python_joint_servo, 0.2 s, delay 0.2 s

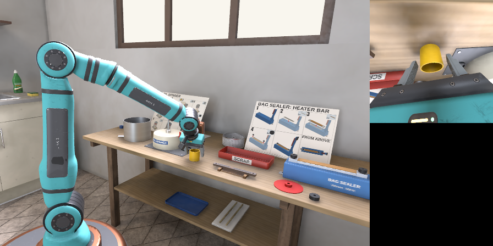R joints 17 -2 122 32 44 -70, 653 -94 38, 41 26 -88, -54 84 0, 72. Base. Camera -78 -969 470, 59 77 -24, 80 -60 2
arm.servo_j([0.295, -0.030, 2.136, 0.559, 0.774, -1.222])
arm.gripper.move(0.072)
base.move(0.000, 0.000, 0.000)

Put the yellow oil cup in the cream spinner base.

arm.servo_j([0.294, -0.033, 2.141, 0.560, 0.763, -1.222])
arm.gripper.move(0.032)
